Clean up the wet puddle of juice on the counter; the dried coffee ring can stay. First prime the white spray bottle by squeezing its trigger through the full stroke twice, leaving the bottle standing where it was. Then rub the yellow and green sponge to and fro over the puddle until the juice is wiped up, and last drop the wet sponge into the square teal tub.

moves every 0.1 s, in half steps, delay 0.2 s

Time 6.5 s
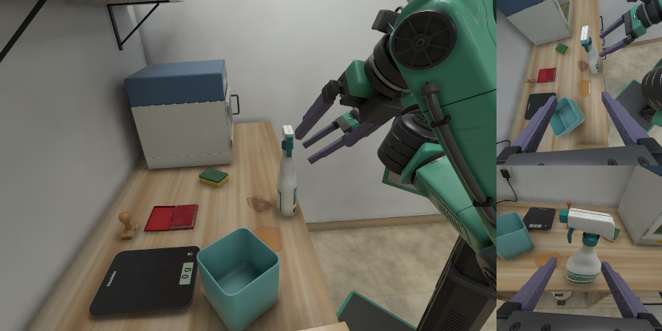C531 R531583408418558503503500600080e596572473 L525546349471577557596526513080e571562292

R465504508
R459502507
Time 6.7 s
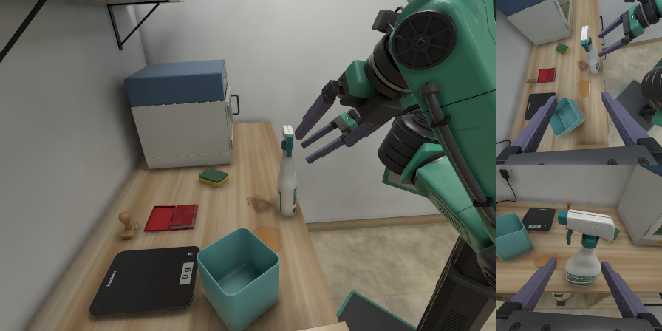C531 R529584409418558503503500600080e596572473 L525546349471577557596526513080e571562292

R459500505
R464500502
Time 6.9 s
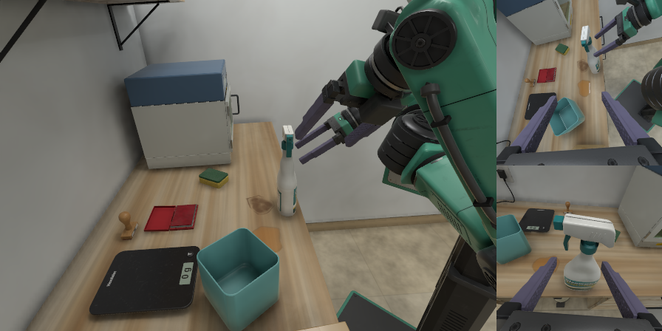C531 R525584410418558503503500600080e596572473 L525546349471577557596526513080e571562292

R472498501
R480498502
